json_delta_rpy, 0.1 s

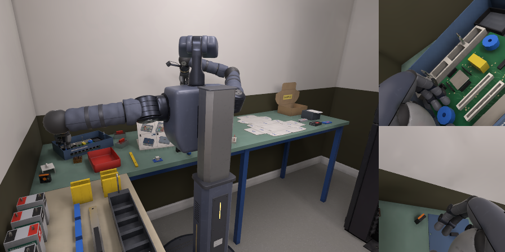R 560 -180 328, 0 1 -100, 88 -47 0, 29, tips 15 25 124, 24 69 125, 7 69 125, -10 40 66, -21 39 60. L 533 556 39, 0 0 -100, -99 -12 0, 28, tips 16 -25 124, 24 -68 125, 6 -68 125, -10 -41 59, -22 -40 54. Base. Camera -792 479 547, 84 -44 -31, -46 -89 1

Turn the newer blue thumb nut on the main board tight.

{"left": {"rotation": {"roll": 0.0, "pitch": 0.0, "yaw": 7.6}, "ring": {"ring_x": 0.4, "ring_y": 0.4, "ring_z": 1.9}, "little": {"little_x": 0.6, "little_y": 1.2, "little_z": 1.2}}}
